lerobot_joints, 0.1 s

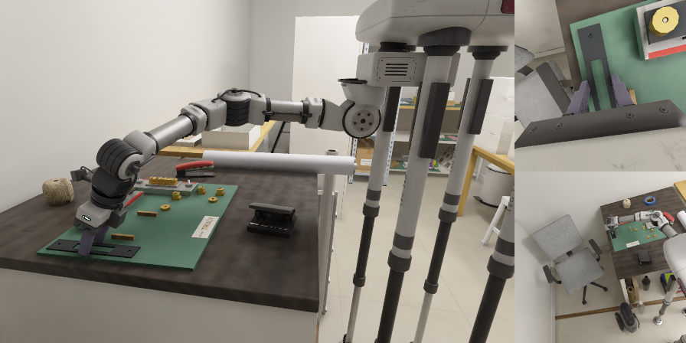R joints -4 96 -106 65 -103 71 76, 862 370 24, 43 -2 -90, -4 -100 0, 40. Torso joints 615. Base. Camera 436 917 404, 10 -94 -33, -99 -11 1
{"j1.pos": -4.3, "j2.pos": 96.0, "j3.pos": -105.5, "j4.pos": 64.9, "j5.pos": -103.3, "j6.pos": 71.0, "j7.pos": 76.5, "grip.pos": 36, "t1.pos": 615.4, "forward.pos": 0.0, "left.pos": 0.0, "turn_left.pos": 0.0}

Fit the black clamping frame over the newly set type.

{"j1.pos": -4.2, "j2.pos": 96.2, "j3.pos": -105.4, "j4.pos": 65.0, "j5.pos": -103.2, "j6.pos": 71.2, "j7.pos": 76.4, "grip.pos": 27, "t1.pos": 615.4, "forward.pos": -0.2, "left.pos": -0.1, "turn_left.pos": 0.0}
